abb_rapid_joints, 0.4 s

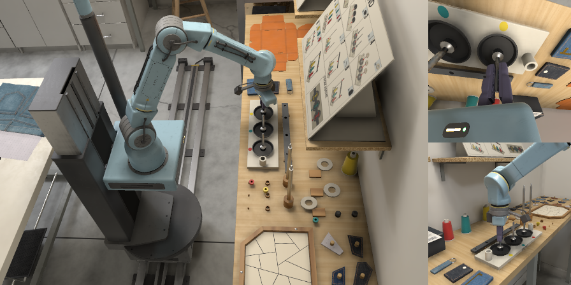R joints -30 24 -19 102 -8 64 -35, 525 130 74, 0 0 -100, -41 91 0, 7. Torso joints 405. Base. Camera 535 -960 1169, -13 63 -77, 99 8 -10
MoveAbsJ [-29.8,24.5,-19.1,102.3,-7.6,64.1,-35.0], vmax, fine, tool0;
g_MoveTo 6.6;
Set_torso [405.5];
Set_base [0.0,0.0,0.0];

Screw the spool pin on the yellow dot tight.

MoveAbsJ [-39.5,27.1,-33.2,101.7,-0.1,66.1,9.4], vmax, fine, tool0;
g_MoveTo 0.0;
Set_base [0.0,0.2,0.0];
